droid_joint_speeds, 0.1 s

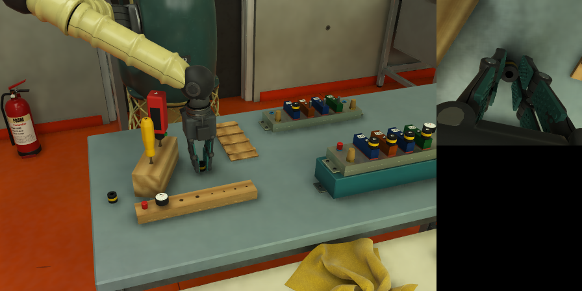R joints 121 29 51 105 113 63 -117, 725 -81 27, 0 0 -100, 3 100 0, 20. Torso joints 554. Base. Camera 1681 -320 677, -82 25 -52, 30 95 -2

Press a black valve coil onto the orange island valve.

[0.00, 0.00, 0.00, 0.00, 0.00, 0.00, 0.00, 1.00, 0.000, 0.000, 0.000, 0.00]
